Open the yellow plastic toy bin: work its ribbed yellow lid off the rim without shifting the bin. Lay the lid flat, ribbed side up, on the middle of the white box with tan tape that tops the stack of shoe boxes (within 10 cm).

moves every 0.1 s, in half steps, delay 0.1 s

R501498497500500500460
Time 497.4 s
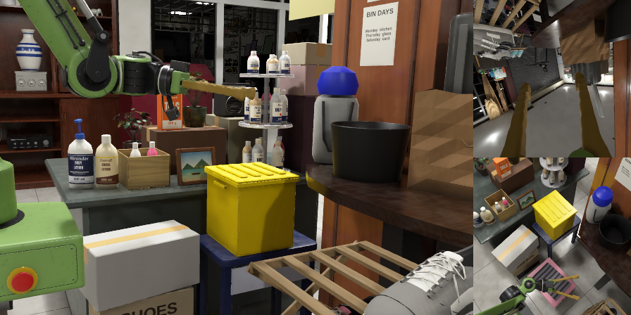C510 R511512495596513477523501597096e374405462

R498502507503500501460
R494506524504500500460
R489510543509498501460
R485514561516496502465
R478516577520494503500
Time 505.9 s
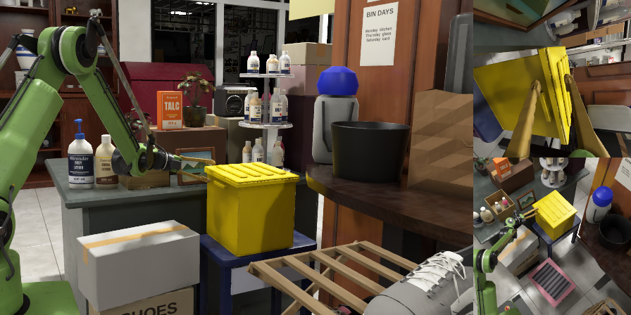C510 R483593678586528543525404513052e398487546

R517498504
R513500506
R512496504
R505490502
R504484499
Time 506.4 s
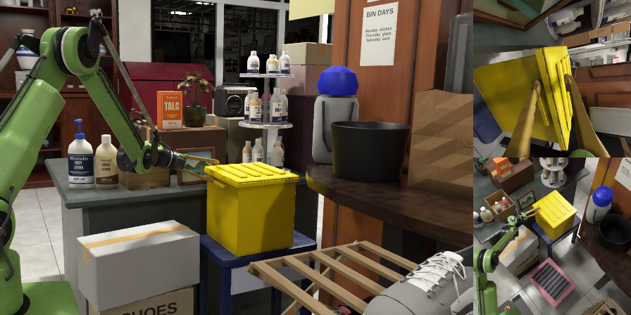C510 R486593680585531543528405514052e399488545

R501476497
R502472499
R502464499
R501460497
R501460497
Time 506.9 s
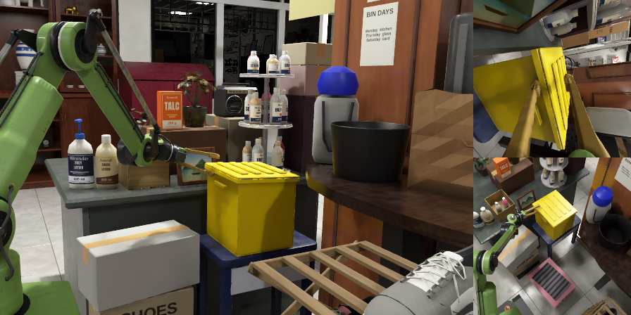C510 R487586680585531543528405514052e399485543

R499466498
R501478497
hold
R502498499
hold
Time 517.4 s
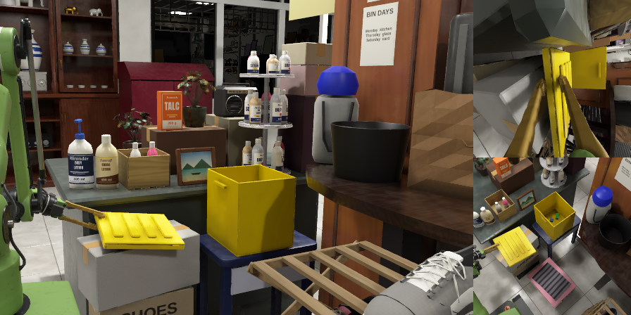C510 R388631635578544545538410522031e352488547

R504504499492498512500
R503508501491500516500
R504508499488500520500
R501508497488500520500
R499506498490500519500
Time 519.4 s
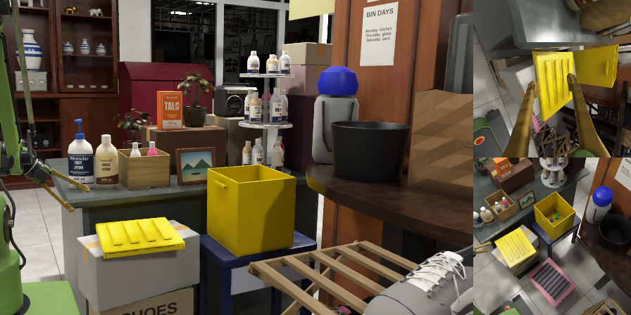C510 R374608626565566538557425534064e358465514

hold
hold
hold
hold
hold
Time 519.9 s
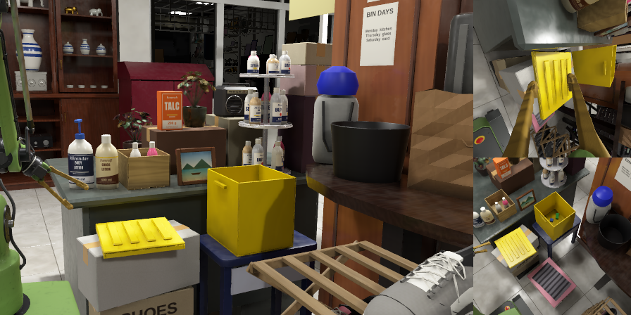C510 R373607626565566538556425534064e358464512

hold
hold
hold
hold
hold
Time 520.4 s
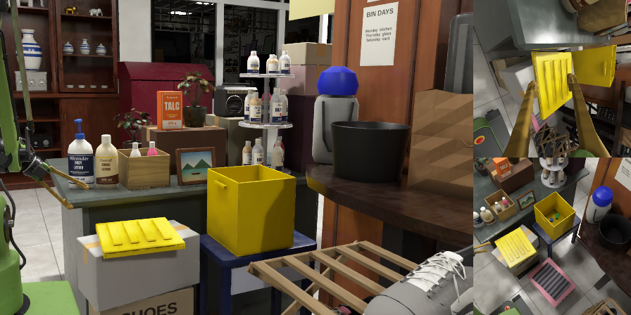C510 R373607626565566538556425534064e358464512

done
